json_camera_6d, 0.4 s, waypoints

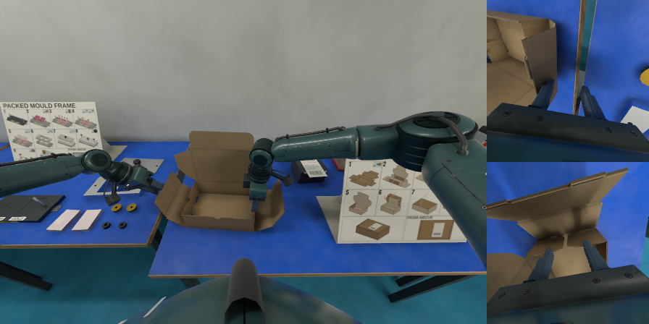R 39 132 561, -6 75 66, -7 65 -75, 57. L -300 102 587, 49 49 72, -87 20 45, 50. Base. Head 0 40. Camera 544, 0 -77 -64
{"right": {"position": [0.039, 0.132, 0.561], "rotation": [0.996, 0.091, -0.008, -0.066, 0.654, -0.754], "gripper": 0.057}, "left": {"position": [-0.300, 0.102, 0.587], "rotation": [-0.071, 0.848, -0.524, -0.871, 0.204, 0.448], "gripper": 0.050}, "base": [0.000, 0.000, 0.000], "head": [0.005, 0.701]}

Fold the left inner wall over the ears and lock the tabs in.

{"right": {"position": [0.040, 0.138, 0.568], "rotation": [0.996, 0.087, -0.013, -0.066, 0.643, -0.763], "gripper": 0.058}, "left": {"position": [-0.232, 0.096, 0.579], "rotation": [-0.074, 0.905, -0.419, -0.785, 0.206, 0.583], "gripper": 0.050}, "base": [0.000, 0.000, 0.000], "head": [0.003, 0.701]}
